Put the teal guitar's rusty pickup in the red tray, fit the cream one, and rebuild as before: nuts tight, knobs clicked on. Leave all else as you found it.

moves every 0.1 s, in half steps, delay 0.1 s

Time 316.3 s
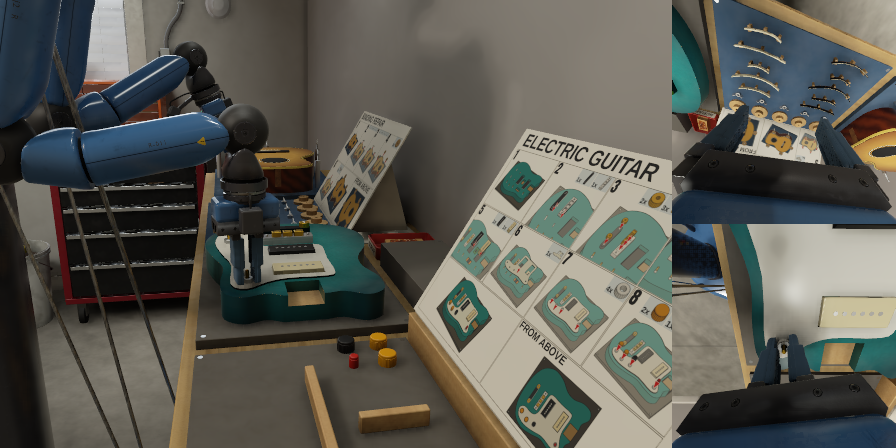C516 R467579450500600500596500528016e390525430 L438550578535593512466500594094e361526523

R500500500500618500500
R500500500500618500500
R500500500500616500500
R500500500500614500500
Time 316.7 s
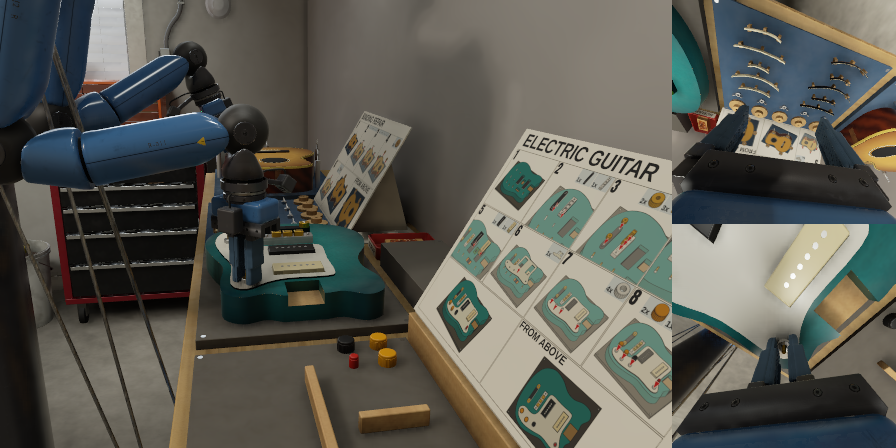C516 R467579450500600500582500442016e390525430 L438550578535593512466500594094e361526523

R500500500500578500500
R500500500500530500500
hold
hold
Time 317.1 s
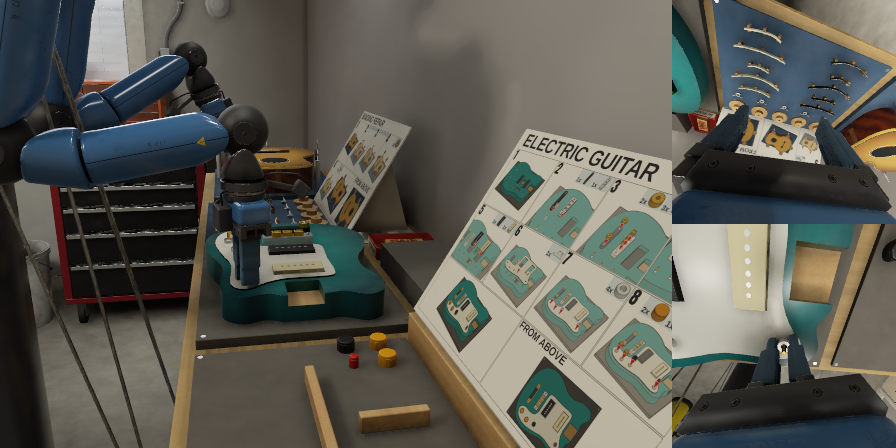C516 R467579450500600500547500412016e390525430 L438550578535593512466500594094e361526523

R500500500500500500511
hold
hold
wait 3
R500498500500482500500
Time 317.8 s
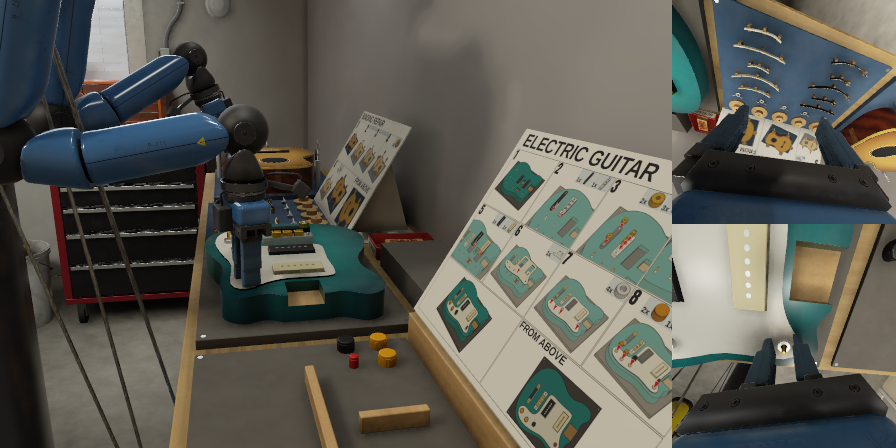C516 R467579450500600500547500412027e390525430 L438550578535593512466500594094e361526523

R500498500500436500500
R500500500500398500500
R500500500500384500500
R500500500500382500500
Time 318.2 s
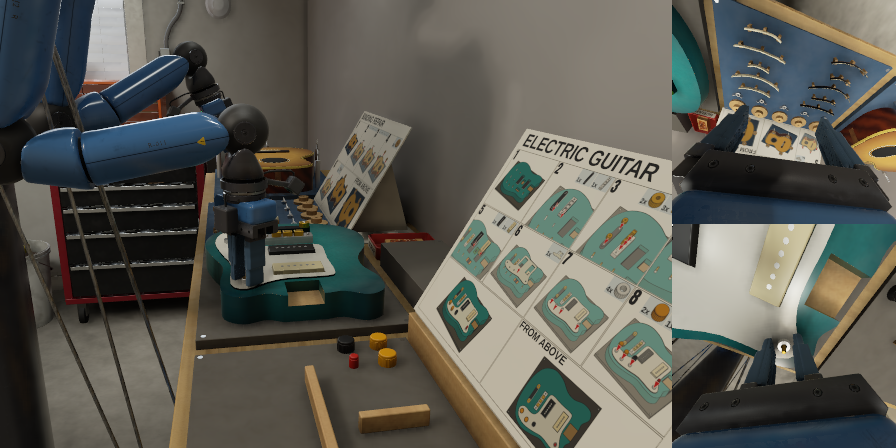C516 R467579450500600500580500440027e390525430 L438550578535593512466500594094e361526523

R500500500500382500500
R500500500500382500500
R500498500501382502500
R500498500501384502500
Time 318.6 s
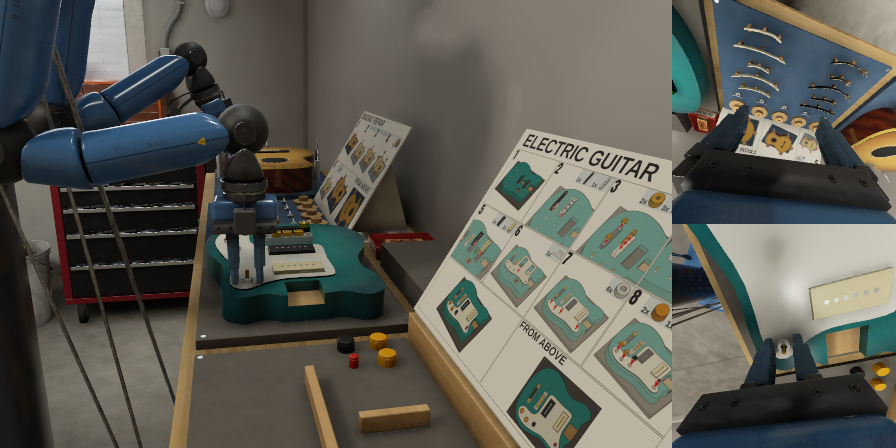C516 R467579450500600500597500526027e390525430 L438550578535593512466500594094e361526523

R500500500500384500500
R500500500502382499500
R500500500500382500500
R500500500500382500500
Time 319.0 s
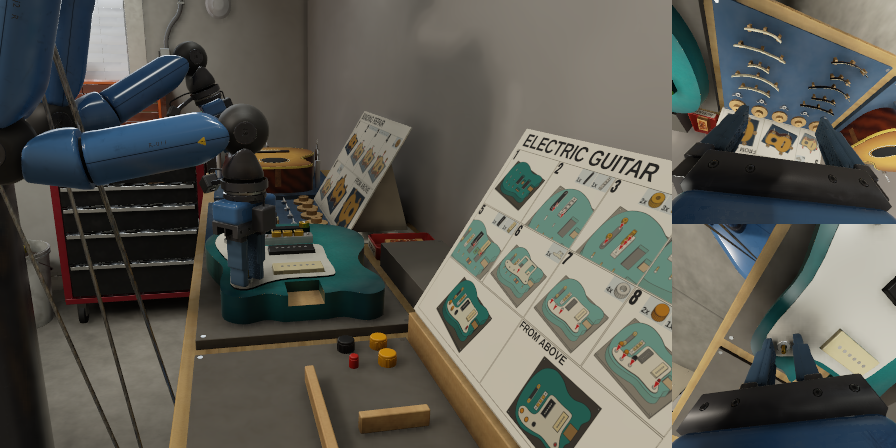C516 R467579450500600500540500592027e390525430 L438550578535593512466500594094e361526523

R498500501500382500500
R500500500500382500500
R500498500500382500500
R500498500500384500500
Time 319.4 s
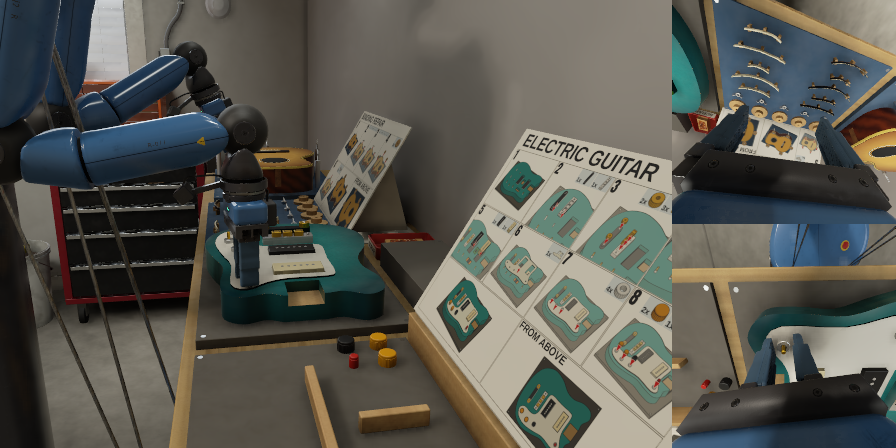C516 R467579450500600500453500588027e390524429 L438550578535593512466500594094e361526523

R499500498500384500500
R499500498500382500500
R500500500500382500500
R500500500500382500500
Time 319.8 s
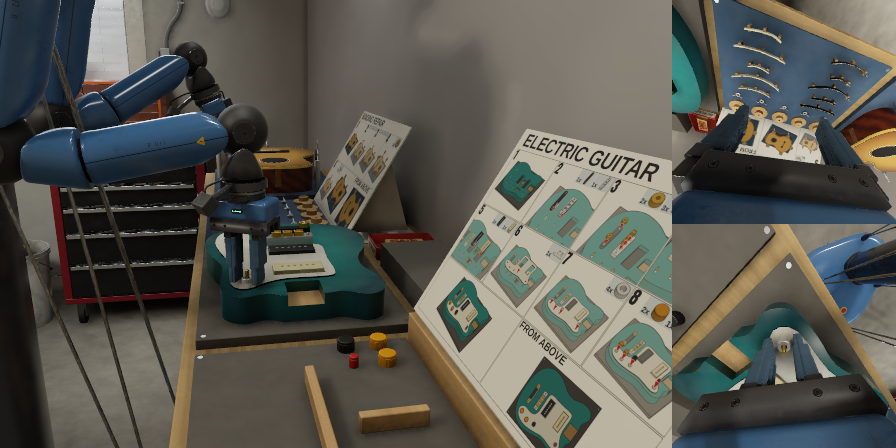C516 R467579450500600500402500518027e390524430 L438550578535593512466500594094e361526523

R500500500500382500500
R500500500500402500481
R500498500500448500500
hold
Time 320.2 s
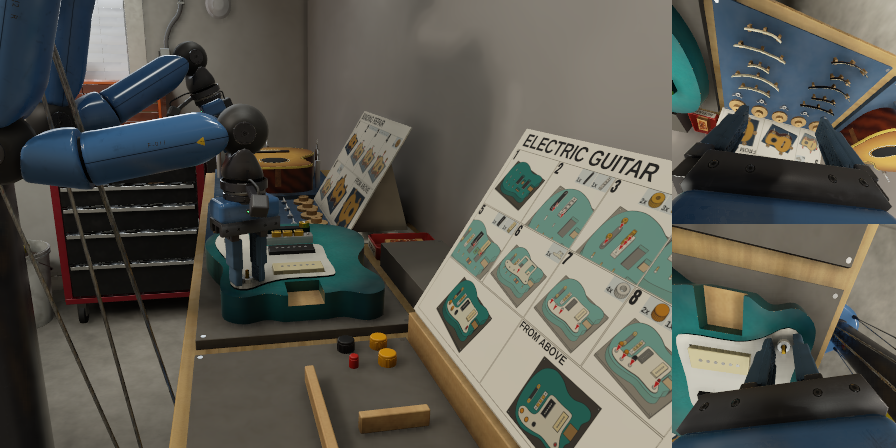C516 R467579450500600500421500439027e390524430 L438550578535593512466500594094e361526523

R500500500
R500500500500500500500
hold
R500500500500518500500
R500500500500564500500
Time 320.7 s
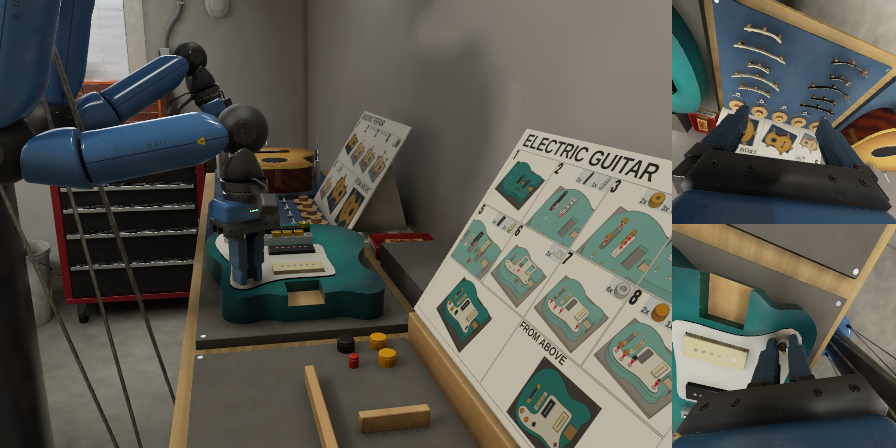C516 R467579450500600500425500434017e390525430 L438550578535593512466500594094e361526523

R500500500500602500500
R500500500500616500500
R500500500500618500500
R500500500500618500500
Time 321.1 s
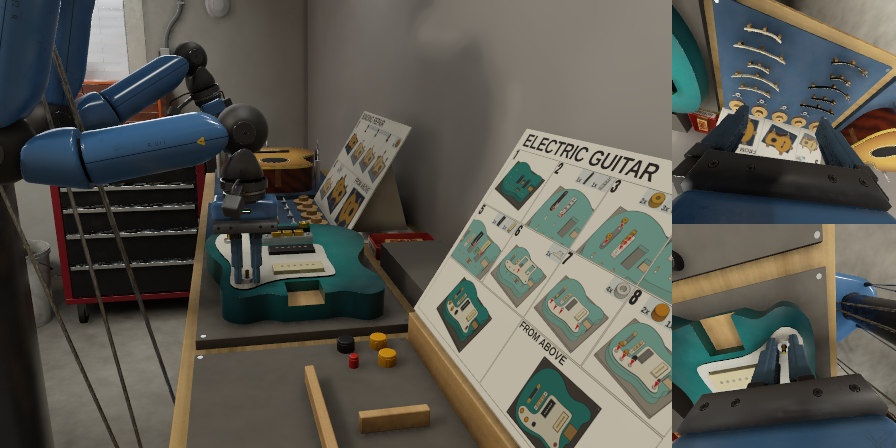C516 R467579450500600500400500494017e390524430 L438550578535593512466500594094e361526523

R500500500500618500500
R500500500498618501500
R500500500498618501500
R500500500500616500500
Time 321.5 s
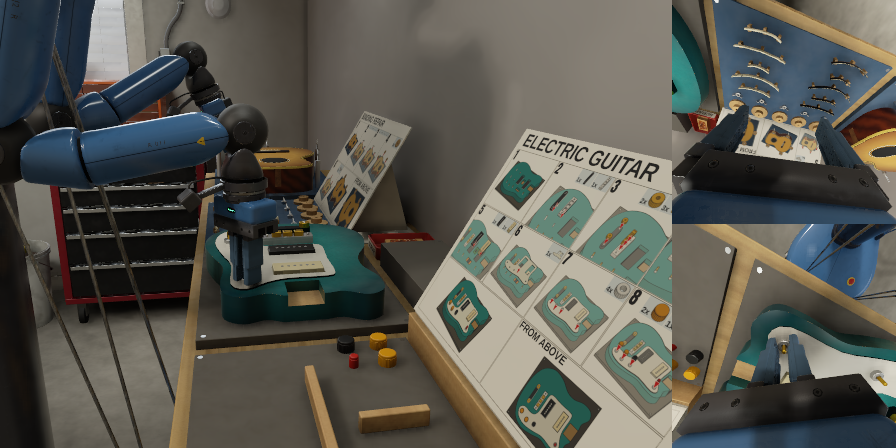C516 R467579450500600500433500574017e390525430 L438550578535593512466500594094e361526523

R500500500500616500500
R500500500500618500500
R500500500500618500500
R500500500500618500500
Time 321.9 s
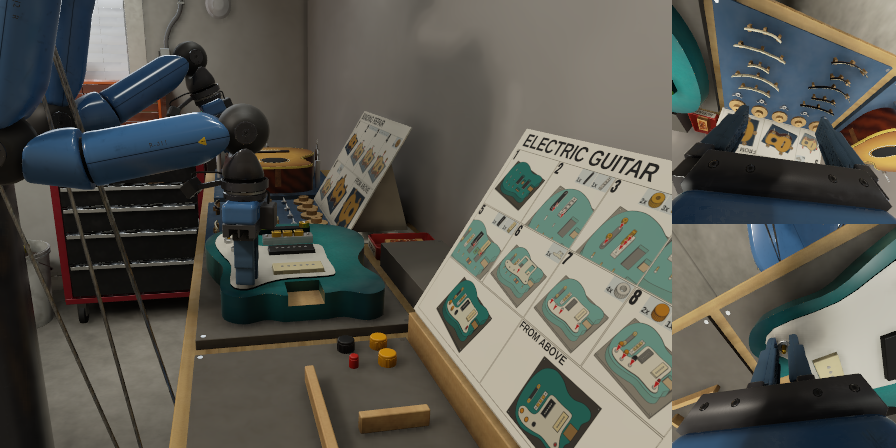C516 R467579450499600500516500599017e390525430 L438550578535593512466500594094e361526523

R500500500500618500500
R500500500500618500500
R500500500500618500500
R500500500498618501500
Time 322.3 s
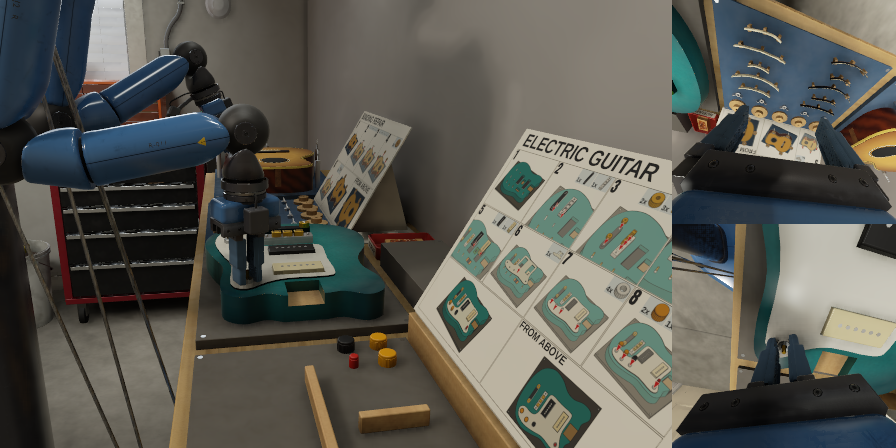C516 R467579450499600500587500548017e390525430 L438550578535593512466500594094e361526523

R500500500498618501500
R500500500500616500500
R500500500500616500500
R500500500500618500500
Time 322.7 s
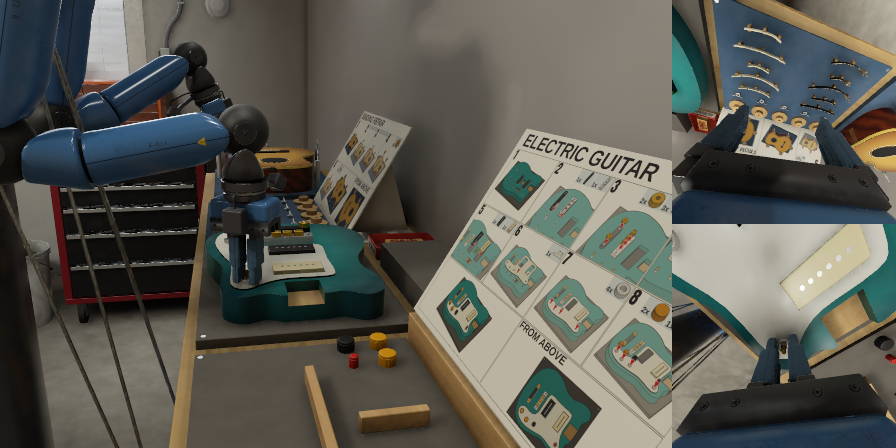C516 R467579450500600500593501462017e390525430 L438550578535593512466500594094e361526523

R500500500500600500500
R500500500500554500500
hold
hold
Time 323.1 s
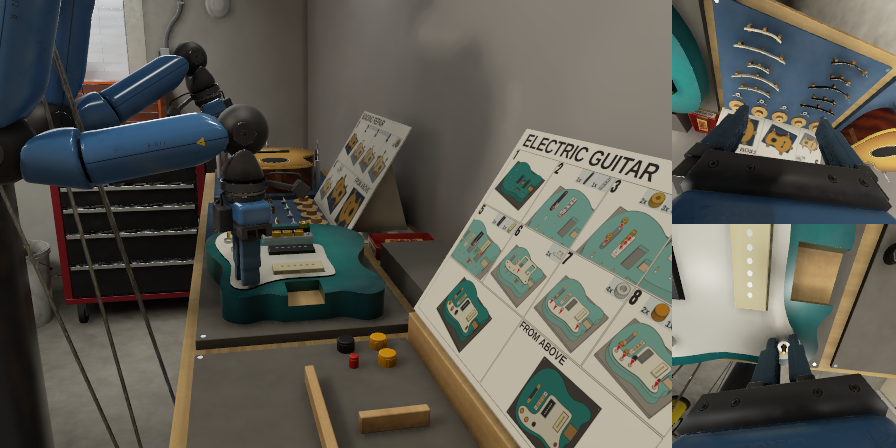C516 R467579450500600501548501412017e390524430 L438550578535593512466500594094e361526523

R500500500500500500510
hold
hold
hold
hold
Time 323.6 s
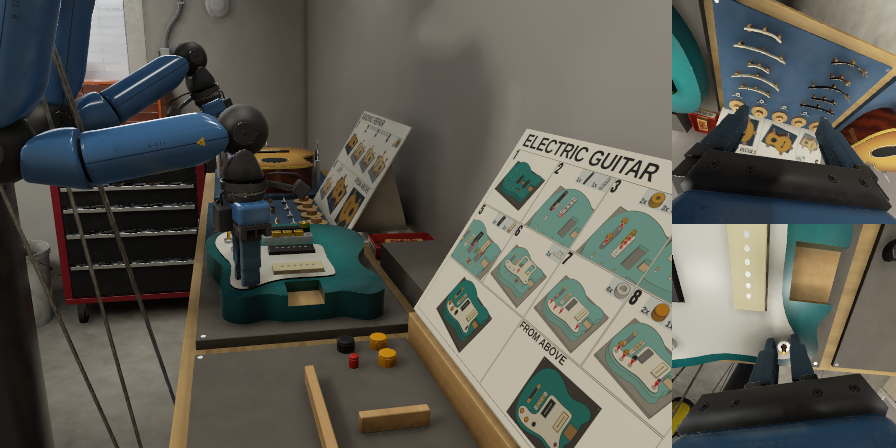C516 R467579450500600501547501412026e390524430 L438550578535593512466500594094e361526523

hold
R500500500500496500500
R500500500500460500500
R500498500500416500500
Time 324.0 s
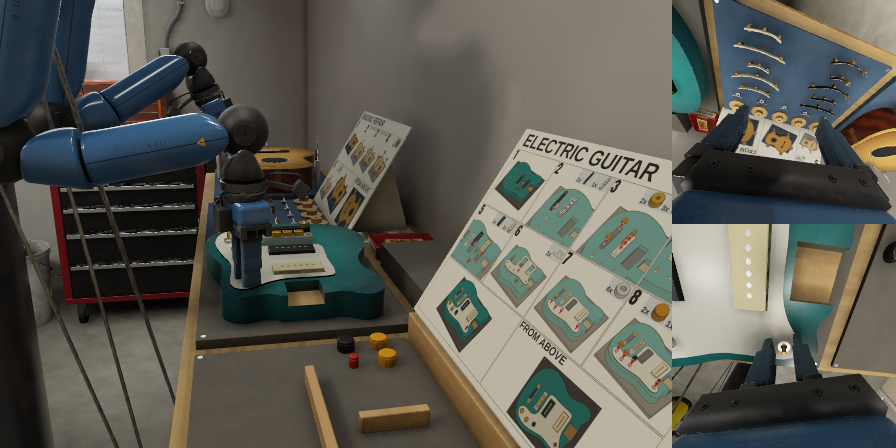C516 R467579450500600501552501415027e390524430 L438550578535593512466500594094e361526523

R500498500500392500500
R500500500500386500500
R498500501500386500500
R500500500500386500500
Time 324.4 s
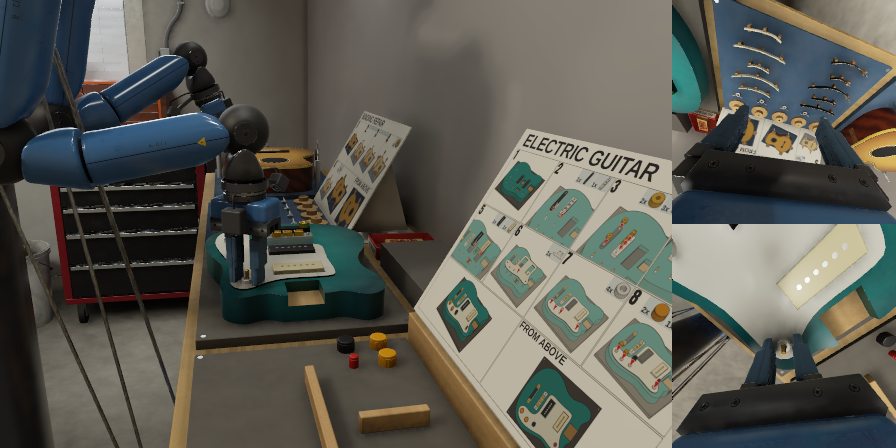C516 R467579450500600500598500479027e390525430 L438550578535593512466500594094e361526523

R500500500500386500500
R500500500500386500500
R499498498500386500500
R499498498500386500500
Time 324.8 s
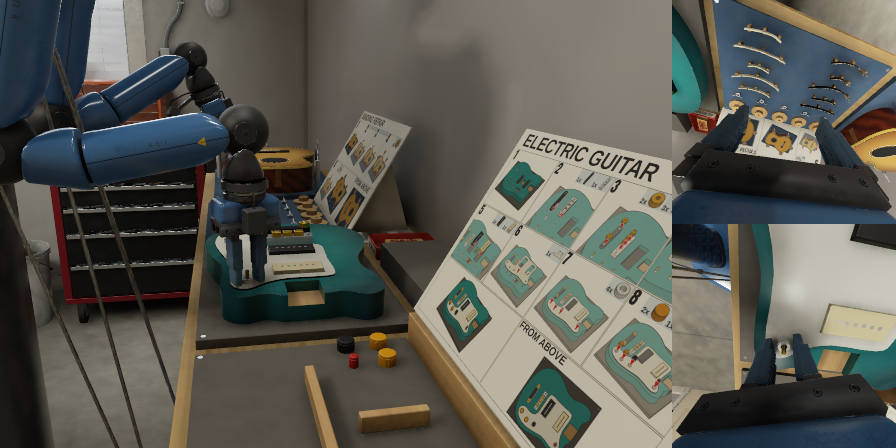C516 R467579450500600500579500561027e390525430 L438550578535593512466500594094e361526523

R500500500500386500500
R500500500500386500500
R500500500500388500500
R500500500500388500500
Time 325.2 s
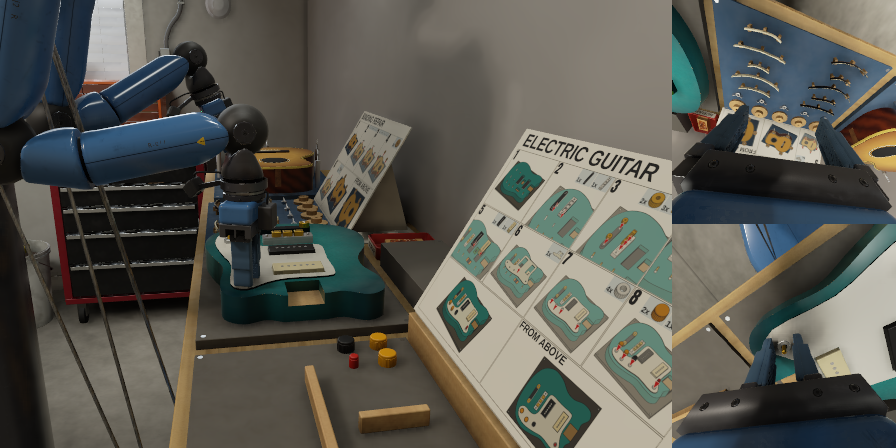C516 R467579450500600500504500600027e390524430 L438550578535593512466500594094e361526523

R500500500500386500500
R500500500500386500500
R500498500500386500500
R500498500500386500500
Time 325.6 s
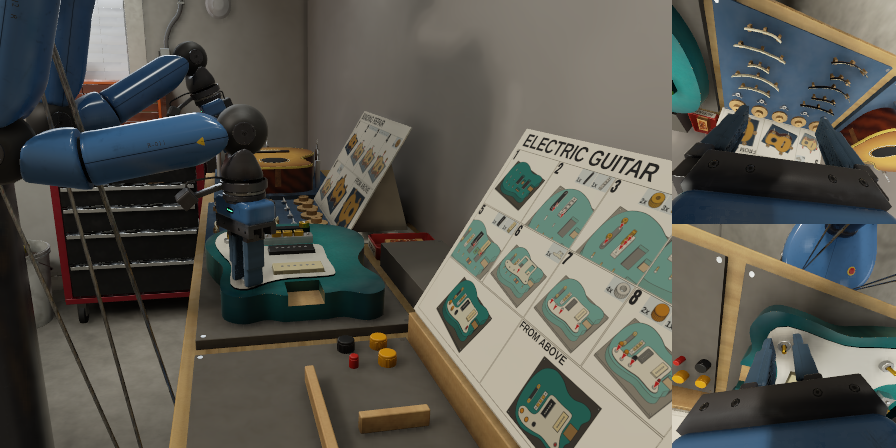C516 R467579450500600500427500568027e390524430 L438550578535593512466500594094e361526523

R500500500500386500500
R500500500500386500500
R500500500500386500500
R500500500500390500482
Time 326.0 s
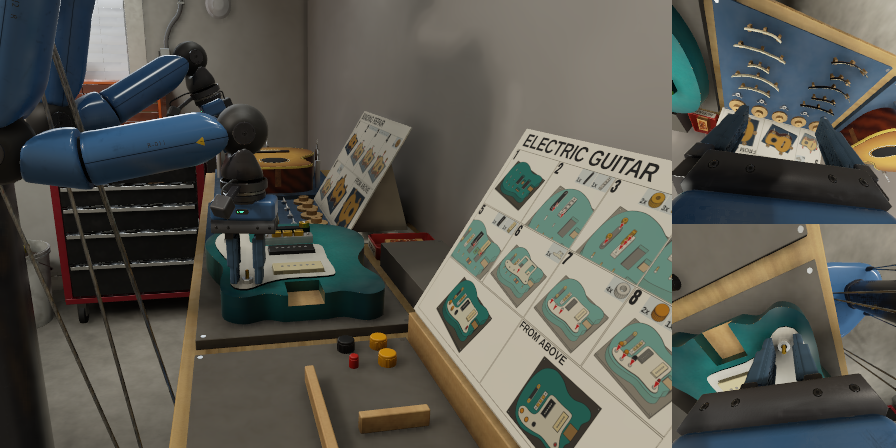C516 R467579450500600500401500488027e390524430 L438550578535593512466500594094e361526523

R500500500500426500500
R500500500500470500500
hold
hold
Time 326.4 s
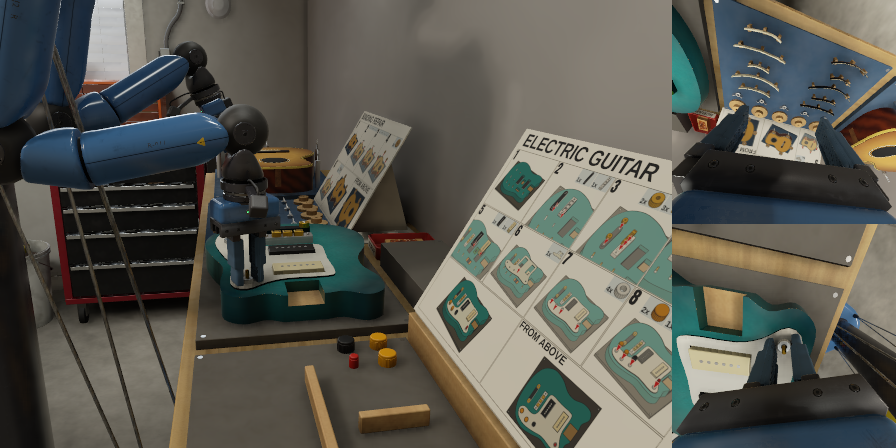C516 R467579450500600500416500446018e390524430 L438550578535593512466500594094e361526523

hold
R500498500500504500500
R500498500500540500500
R500498500500586500500
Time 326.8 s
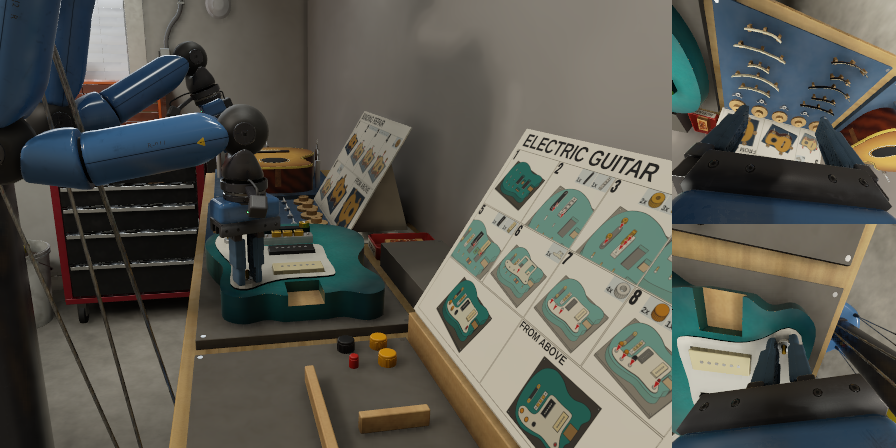C516 R467579450500600500413500451017e390525430 L438550578535593512466500594094e361526523

R500498500500608500500
R500498500498612501500
R500498500498614501500
R500498500500612500500
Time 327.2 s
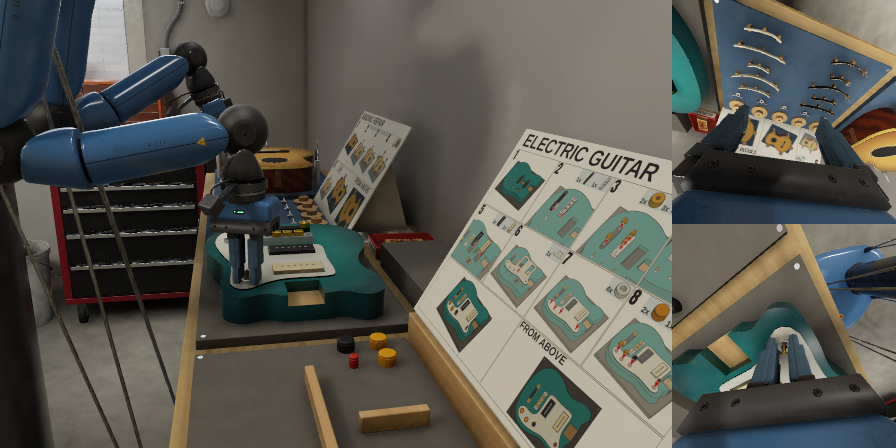C516 R467579450500600500404500529017e390525430 L438550578535593512466500594094e361526523

R500498500500588500500
R500498500500558500500
R500498500500542500500
R500498500500538500500
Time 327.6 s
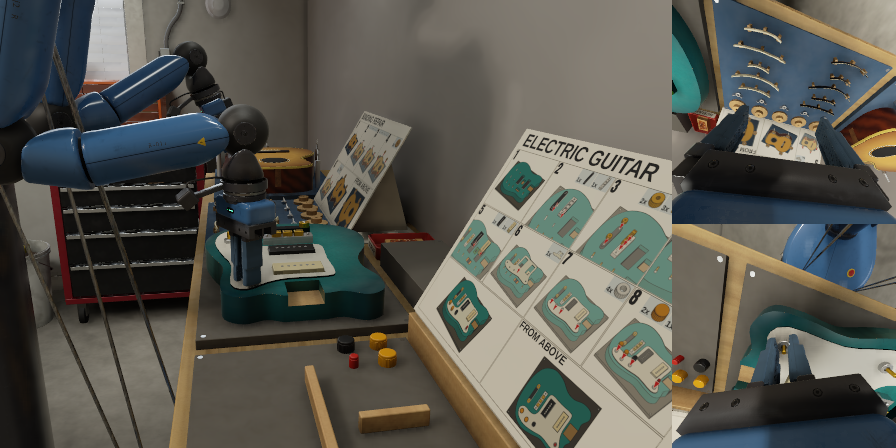C516 R467579450500600500437500577017e390525430 L438550578535593512466500594094e361526523

R500498500500536500500
R500498500500538500500
R500498500500564500500
R500498500500594500500
